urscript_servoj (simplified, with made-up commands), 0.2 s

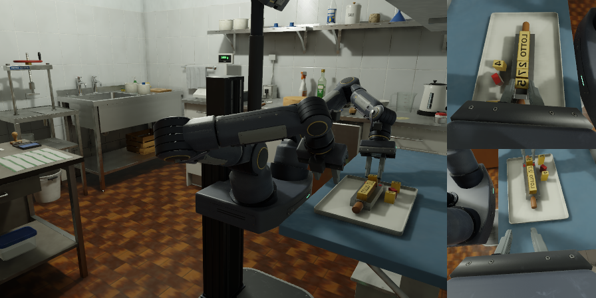R joints 90 50 112 114 149 -81 -58, 327 -232 149, 1 60 -80, 100 -2 0, 39. L joints 59 45 81 121 139 -48 -52, 385 103 65, 7 -59 -81, -99 2 -10, 27. Torso joints 454. Base. Camera 569 -1057 456, -55 79 -27, 82 57 0
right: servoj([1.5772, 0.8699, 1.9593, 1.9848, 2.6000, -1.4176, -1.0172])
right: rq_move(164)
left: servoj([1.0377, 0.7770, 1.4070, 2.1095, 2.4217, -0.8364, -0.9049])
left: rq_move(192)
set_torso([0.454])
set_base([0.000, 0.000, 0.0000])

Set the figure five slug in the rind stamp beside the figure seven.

left: servoj([1.0353, 0.7704, 1.4011, 2.1227, 2.4169, -0.8191, -0.8890])
left: rq_move(255)
set_base([0.000, 0.000, -0.0001])
